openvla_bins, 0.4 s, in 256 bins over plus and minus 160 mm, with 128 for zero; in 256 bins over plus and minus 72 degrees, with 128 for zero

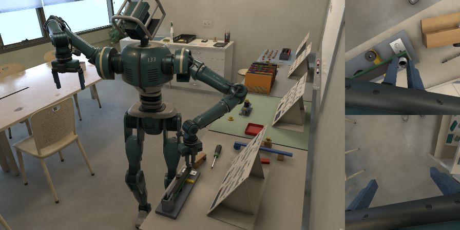R -464 -131 1241, 4 89 46, 98 6 -18, 110. L 88 241 1359, 3 88 48, 91 -22 36, 19. Base. Camera 925, -3 -89 -46

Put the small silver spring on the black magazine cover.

128 128 128 128 128 128 255 126 128 129 128 128 127 25 128 128 128
